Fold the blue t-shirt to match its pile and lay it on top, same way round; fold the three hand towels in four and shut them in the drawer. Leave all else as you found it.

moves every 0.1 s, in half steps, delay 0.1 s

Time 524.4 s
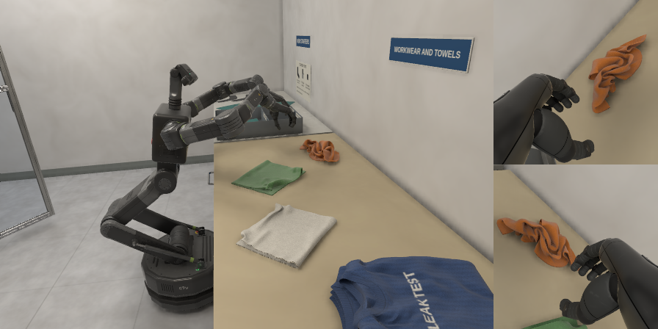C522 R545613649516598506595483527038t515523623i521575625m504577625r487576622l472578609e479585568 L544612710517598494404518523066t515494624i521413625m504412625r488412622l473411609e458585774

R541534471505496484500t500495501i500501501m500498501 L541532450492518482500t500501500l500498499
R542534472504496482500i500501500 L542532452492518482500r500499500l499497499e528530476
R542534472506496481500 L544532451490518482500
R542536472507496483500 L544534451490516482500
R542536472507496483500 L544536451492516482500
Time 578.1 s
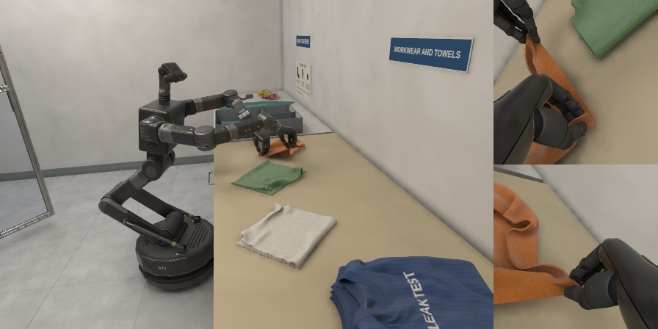C522 R549640660522596514582474551000t515536625i520552626m504550627r487547622l472549610e447608611 L513658687505600497424506565003t516463624i521444626m504445626r487452622l473450609e469596779

Lt501480492r500502500l500501500
Lm500508496l500501500
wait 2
R502486504497510504500 L501482513501506502500m501508497
R503476505496518505500 L506458524501510502500
R503468510496524505500e509460516 L510440531500510500500
R501470511497524506500 L508438532500510500500i499515494
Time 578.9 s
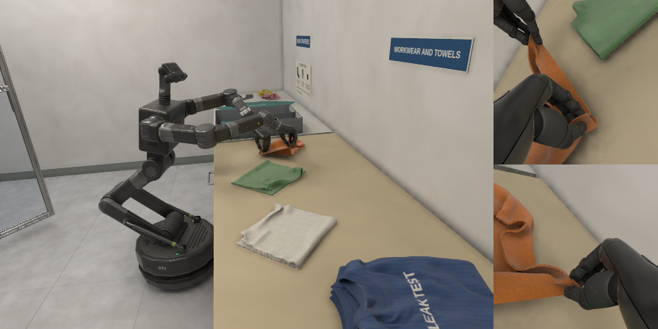C522 R549637661520597510588477542000t515536625i520552626m504550627r487547622l472549610e448604613 L515652690504600496427505569002t516463624i521445626m505446626r487453622l473451609e468593783

R495466512497526506500 L510438535500514500500
R487466509497526506500 L511442542500516500500
R483464511498524505500 L513444545499518498500
R482464512499524507500 L513444545497518499500
R482464512499524507500 L512444543498518501500e486490528
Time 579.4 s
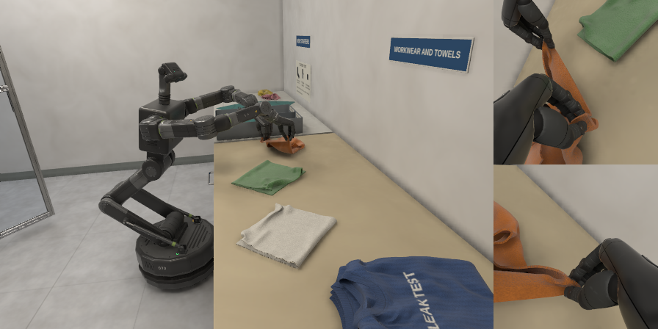C522 R547628664517599505596483522000t515537625i520552626m504550627r487547622l472549610e448595615 L518637700504600495437507578002t516462623i521445626m505446626r487453622l473451609e464590791

R483462511498524508500 L512442546500518500500
R482464510498524508500 L511442544499518498500
R482462510498524505500 L512444543499518498500
R482464510498524505500 L513446545499518498500
R482466510498526508500e501466531 L511448544500518500500
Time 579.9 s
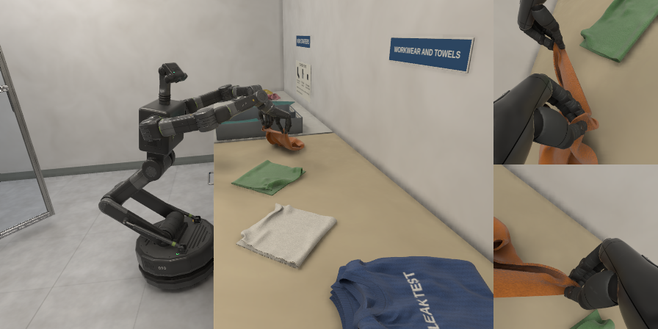C522 R543620667511599501599489502000t515536625i520552626m504550627r487547622l472549610e449587620 L522623711505600493451509587002t517462624i521444626m505446626r487453622l473451609e461589797

R474472514500528509500 L503460544500516500500i499516494
R466480521500528509500 L497474540500516500500
R462490526501528511500 L493484541501514502500m500508496
R463490525501530511500 L495486541503514501500
R462490526503530510500 L493486541503514501500
